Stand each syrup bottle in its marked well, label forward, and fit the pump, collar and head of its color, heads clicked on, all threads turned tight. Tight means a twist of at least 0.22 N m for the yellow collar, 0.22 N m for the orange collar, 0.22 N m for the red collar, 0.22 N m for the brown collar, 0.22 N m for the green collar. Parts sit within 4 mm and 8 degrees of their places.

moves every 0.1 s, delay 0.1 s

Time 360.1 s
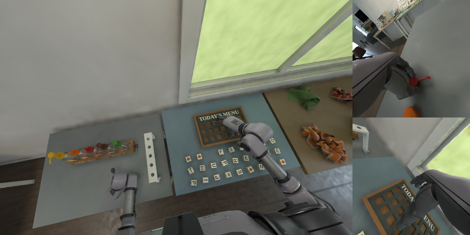C569 R567676295500600500441500581096t515488623i526605624m505606625r484606622l460602603e617629203 L397734211500600500568500573025t515477624i522437626m505437626r489460566l473462559e445649163

L500499500t507446469i498526487m500524485
L500495500t509444463i498530485m500527483r500500497l500500497
L499488501499502500500t509444463i497531484m500529483r500500497
L492478507498513498500i497532484r500500497l500500498
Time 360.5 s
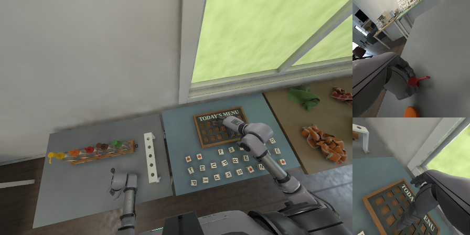C569 R567676295500600500441500581096t515488623i526605624m505606625r484606622l460602603e617629203 L397732211500600500568500573021t514472623i522437625m505437625r489460563l473462557e445649162

L483470515497525497500r500500497l500500498
L477466522497534496500t512445463m500531481r500499497l500500498
L475466526497537495500
L475467528498540494500t515445463i498530485r500499498l500499498
